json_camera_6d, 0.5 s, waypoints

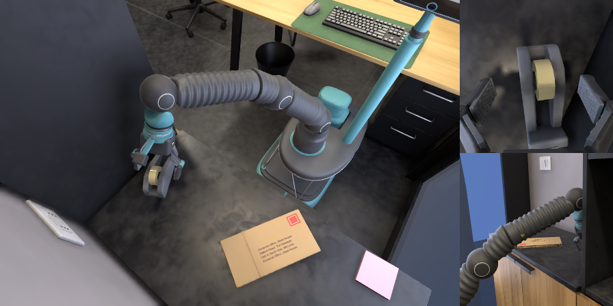R -195 53 678, -19 77 61, -97 -24 1, 96. Camera 669, -4 -50 -86
{"arm": {"position": [-0.195, 0.053, 0.678], "rotation": [-0.150, 0.588, -0.795, -0.971, -0.240, 0.007], "gripper": 0.096}}

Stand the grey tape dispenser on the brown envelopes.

{"arm": {"position": [-0.194, 0.072, 0.712], "rotation": [-0.194, 0.613, -0.766, -0.977, -0.190, 0.096], "gripper": 0.056}}
